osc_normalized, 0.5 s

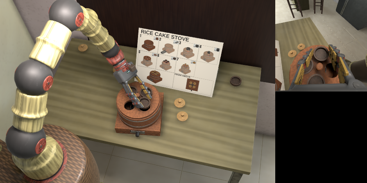R 516 -136 990, -21 -70 -68, -98 16 13, 56. Base. Camera -135 -641 2368, 41 34 -85, 53 -84 -8

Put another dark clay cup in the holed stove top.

[-0.011, -0.013, -0.112, 0.000, 0.000, 0.000, 0.24, 0.000, 0.000, 0.000]
